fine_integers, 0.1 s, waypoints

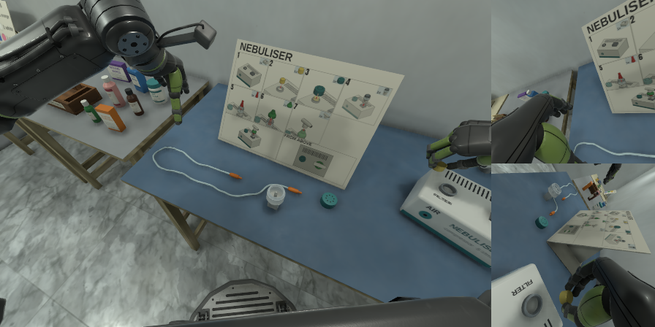R 344 -480 131, 28 -16 -95, 50 87 0, 17, tips 15 31 124, 24 63 126, 6 61 125, -10 42 59, -21 41 53. L 512 108 209, 0 0 -100, -100 0 0, 96, tips 15 12 123, 21 -106 124, 4 -106 125, -13 -107 122, -28 -104 102. Base. Camera 96 -8 490, 62 -5 -78, -8 -100 0
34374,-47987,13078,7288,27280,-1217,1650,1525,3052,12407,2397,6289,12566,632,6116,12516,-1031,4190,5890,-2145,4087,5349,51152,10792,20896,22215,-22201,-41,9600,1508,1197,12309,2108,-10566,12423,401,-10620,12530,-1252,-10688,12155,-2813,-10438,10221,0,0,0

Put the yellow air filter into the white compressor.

31874,-48474,12983,7283,27382,-1159,65,1536,3247,12369,2375,6051,12474,637,6129,12514,-1035,4126,6084,-2076,4055,5464,51212,10833,20898,22215,-22208,-9,9600,1508,1197,12309,2108,-10566,12423,401,-10620,12530,-1252,-10688,12155,-2813,-10438,10221,-46,-47,-4
